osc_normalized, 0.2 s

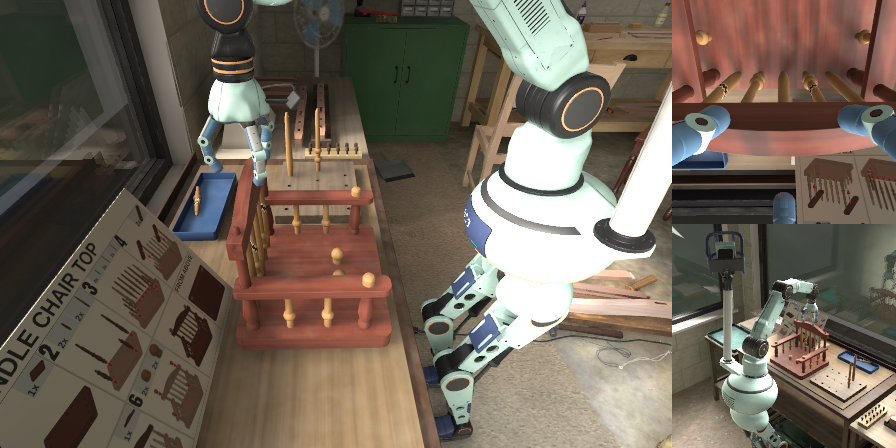R 571 113 311, 0 0 -100, 50 87 0, 85, tips 0 -50 146, 44 25 147, -44 25 146. Base. Camera 439 707 633, -3 -79 -61, -100 3 1

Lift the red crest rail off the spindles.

[-0.001, 0.001, -0.141, 0.000, 0.000, 0.000, -0.20, 0.000, 0.000, 0.000, 0.000, 0.000, 0.000, 0.000, 0.000, 0.000, 0.000, 0.000, 0.000]
